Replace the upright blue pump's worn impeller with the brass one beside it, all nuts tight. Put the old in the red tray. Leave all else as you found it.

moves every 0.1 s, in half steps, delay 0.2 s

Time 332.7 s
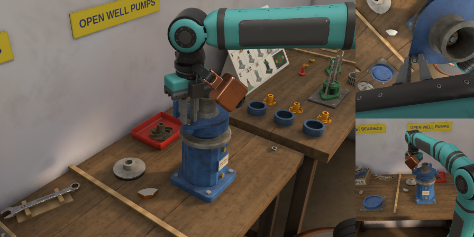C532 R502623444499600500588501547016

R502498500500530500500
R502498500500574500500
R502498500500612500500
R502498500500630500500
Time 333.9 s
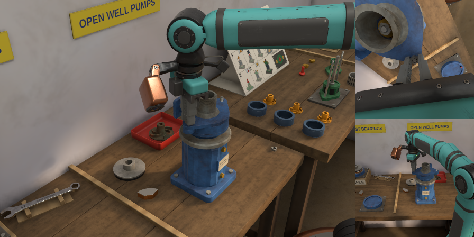C532 R502623444500600500536500407016

R502498500500638500500
R502498498500638500500
R502498498500636500500
R502498498500636500500
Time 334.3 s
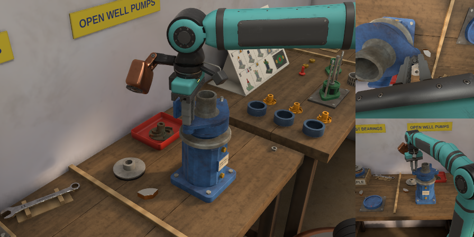C532 R502623444500600500464500407016

R502498498500636500500
R502498498500638500500
R502498498500638500500
R502498498500638500500
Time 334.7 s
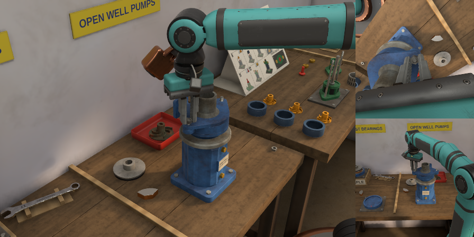C532 R502623444500600500404500473016

R502498498500636500500
R502498498500636500500
R502498498500636500500
R500498498500638500500
